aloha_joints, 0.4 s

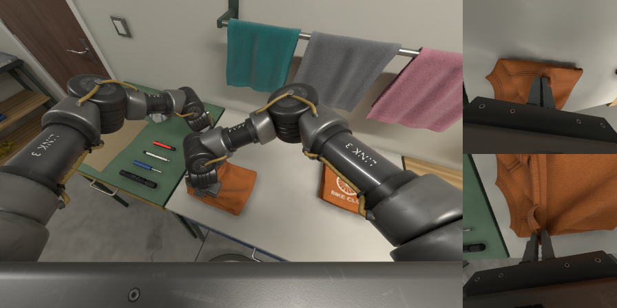R joints 81 -15 -113 91 -66 -21 36, 407 100 922, 19 10 -98, -34 -92 -17, 8. L joints 83 9 -116 66 -49 23 -48, 557 48 922, -17 -34 -92, -33 -86 38, 2. Torso joints 872. Base. Head 0 54. Camera 123 0 1558, 58 0 -81, 0 -100 0
[1.445, 0.157, -2.028, 1.159, -0.851, 0.393, -0.837, 0.02, 1.414, -0.258, -1.979, 1.587, -1.153, -0.369, 0.630, 0.07, 0.872, 0.000, 0.000, 0.000, -0.001, 0.950]

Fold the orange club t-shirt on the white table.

[1.408, 0.164, -2.057, 1.092, -0.821, 0.420, -0.896, 0.00, 1.368, -0.313, -2.010, 1.444, -1.119, -0.348, 0.551, 0.07, 0.872, 0.000, 0.000, 0.000, 0.000, 0.950]
